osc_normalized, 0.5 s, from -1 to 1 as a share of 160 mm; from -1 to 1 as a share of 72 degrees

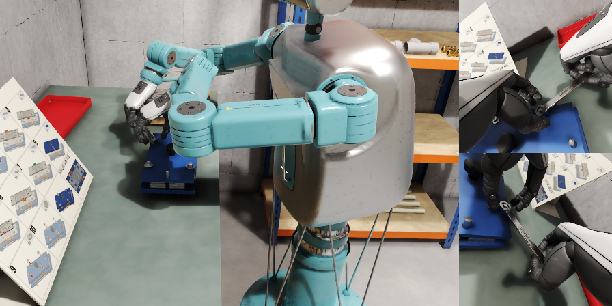R 518 -199 44, 0 0 -100, 76 65 0, 0, tips 18 40 106, 19 50 107, 7 45 63. L 478 -93 75, 6 -20 -98, -95 -30 0, 34, tips 15 -22 125, 24 -72 126, 6 -72 126. Base. Camera 466 1002 635, -15 -86 -49, -99 15 5

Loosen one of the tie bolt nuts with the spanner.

[0.000, 0.000, 0.000, 0.000, 0.000, 0.000, 1.00, 0.000, 0.000, 0.000, 0.000, 0.000, 0.000, 0.000, 0.000, 0.000, -0.006, -0.007, 0.181, 0.014, 0.053, -0.190, 0.28, 0.000, 0.000, 0.000, 0.000, 0.000, 0.000, 0.000, 0.000, 0.000, 0.000, 0.000, 0.000]
